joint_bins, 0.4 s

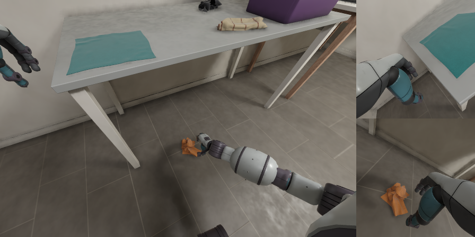R joints 38 43 -29 101 -2 -47 61, 634 -338 160, 5 0 -100, 98 -21 5, 87, tips 21 4 154, 30 112 155, 6 112 155. L joints 106 49 -34 116 56 -101 40, 792 258 805, 1 0 -100, -100 6 -1, 56, tips 21 -20 153, 30 -96 155, 5 -96 155. Torso joints 103. Base. Head -22 52. Camera 312 -28 1018, 57 -23 -79, -38 -93 0

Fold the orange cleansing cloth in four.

131 100 138 113 106 100 153 197 128 128 128 128 128 128 128 128 128 128 128 128 128 128 128 128 120 128 128 128 128 128 128 128 128 128 128 128 128 128 128 128
